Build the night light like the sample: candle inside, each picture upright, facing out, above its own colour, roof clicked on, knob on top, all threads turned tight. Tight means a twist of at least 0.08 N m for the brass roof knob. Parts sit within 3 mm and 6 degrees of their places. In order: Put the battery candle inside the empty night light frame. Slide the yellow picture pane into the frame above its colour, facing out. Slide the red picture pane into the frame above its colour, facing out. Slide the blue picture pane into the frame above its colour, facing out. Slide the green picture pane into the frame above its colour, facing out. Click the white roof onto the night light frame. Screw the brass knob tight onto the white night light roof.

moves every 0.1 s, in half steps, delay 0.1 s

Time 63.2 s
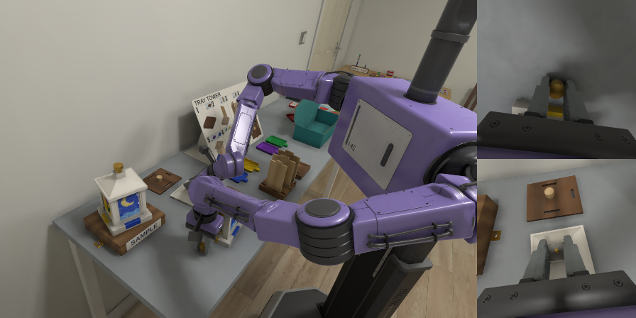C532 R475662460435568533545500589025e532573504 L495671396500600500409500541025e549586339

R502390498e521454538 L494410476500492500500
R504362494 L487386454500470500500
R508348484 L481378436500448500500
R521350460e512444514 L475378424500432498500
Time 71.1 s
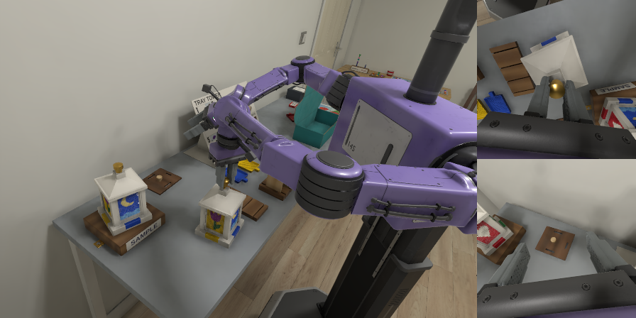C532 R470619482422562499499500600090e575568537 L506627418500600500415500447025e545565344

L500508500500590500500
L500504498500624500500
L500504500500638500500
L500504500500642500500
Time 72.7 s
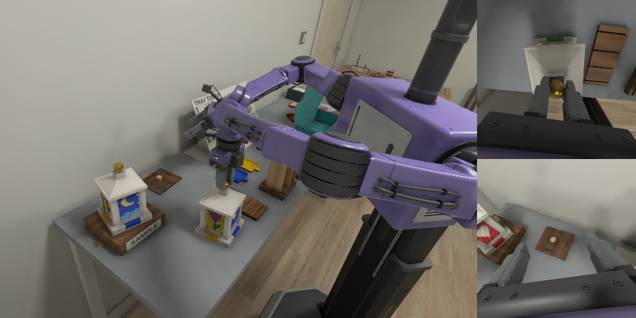C532 R470619482422562499499500600090e575568537 L506629419500600500570500572025e546557347

L502504498500642500500
L502504498500642500500
L502504498500642500500
L502504498500642500500
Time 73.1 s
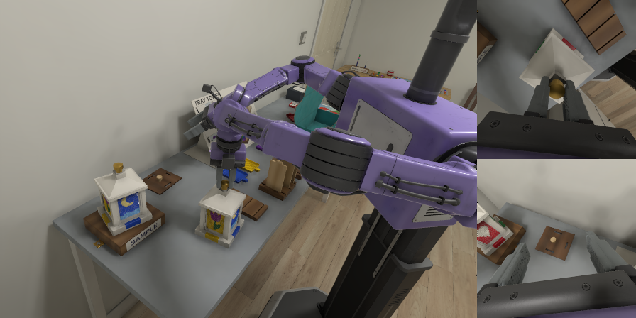C532 R470619482422562499499500600090e575568537 L506629419500600500600500497025e546555347

L502504498500642500500
L500504498500642500500
L500504498500642500500
L500504498500642500500
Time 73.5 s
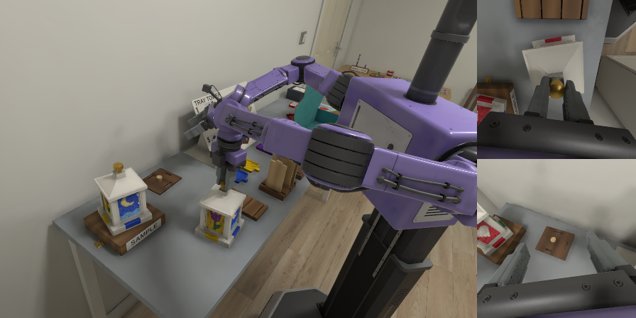C532 R470619482422562499499500600090e575568537 L506629419500600500565500424025e546554348

L500504498500634500500
L500504498500596500500
hold
hold
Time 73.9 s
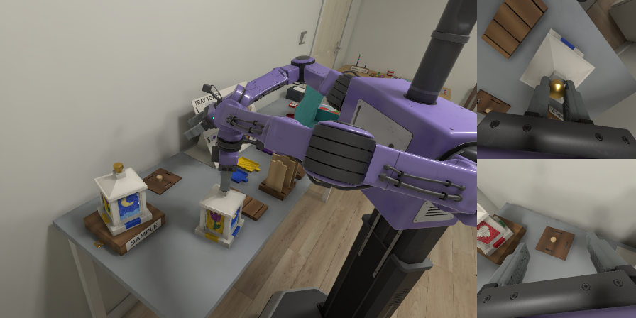C532 R470618482422562499499500600090e575568537 L507629419500600500494500400025e546553348

L500504498500504498500
hold
hold
L500504498500500500500
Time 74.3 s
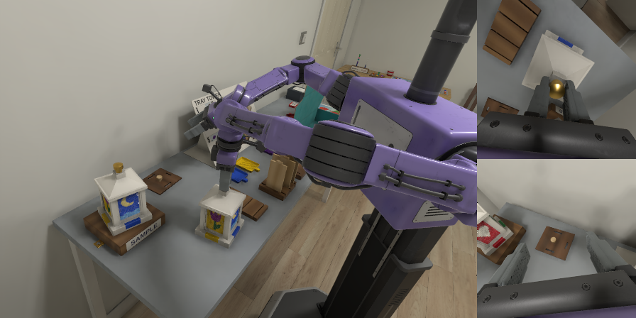C532 R470618482422562499499500600090e575568537 L507629419500600500487500401025e546553348

hold
hold
L500504498500500500510
L500504498500500500508
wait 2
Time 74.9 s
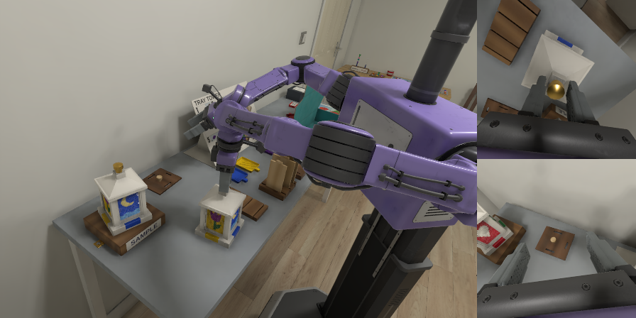C532 R470619482422562499499500600090e575568537 L507630418500600500487500401033e546553348

L500498500500492500500
L500498500500454500500
L500500500500408500500
L500500500500374500500
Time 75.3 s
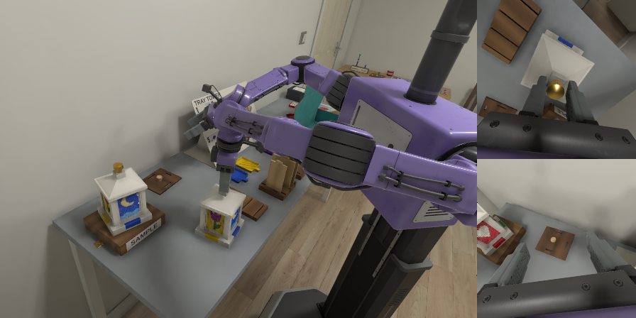C532 R470618482422562499499500600090e575568537 L506629418500600500493500400033e546553348

L500500500500362500500
L500498500500360500500
L502500500500358500500
L500500500500358500500
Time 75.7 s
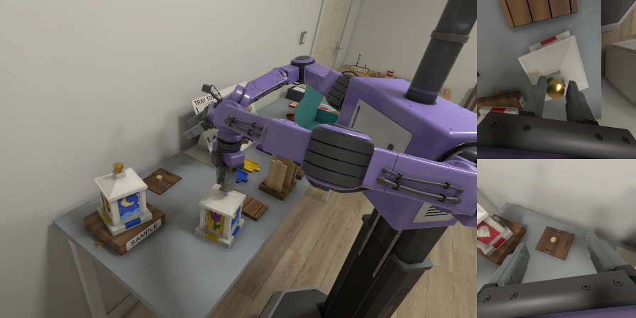C532 R470619482422562499499500600090e575568537 L506629418500600500564500423033e546554347

L500500500500358500500
L500498500500358500500
L500498500500358500500
L500500500500358500500
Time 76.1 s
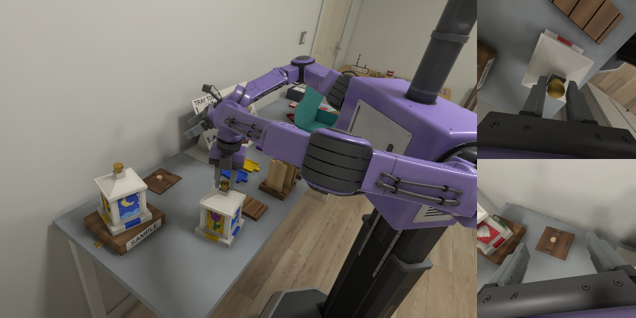C532 R470619482422562499499500600090e575568537 L506629418501600500600499497033e546556347

L500500500500358500500
L500500500500358500500
L500498500500358500500
L500500500500360500500
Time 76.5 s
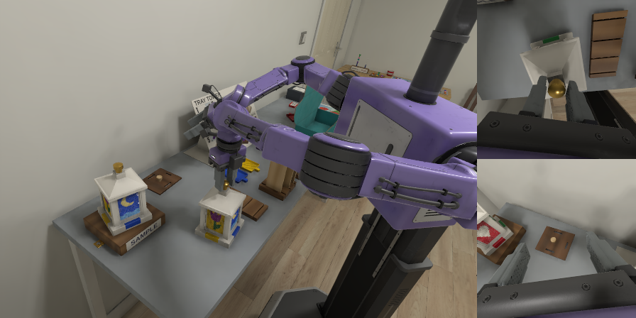C532 R470619482422562499499500600090e575568537 L506629419500600501569499572033e546557346

L500500500500360500500
L500500500500358500500
L500498498500358500500
L500500498500358500500
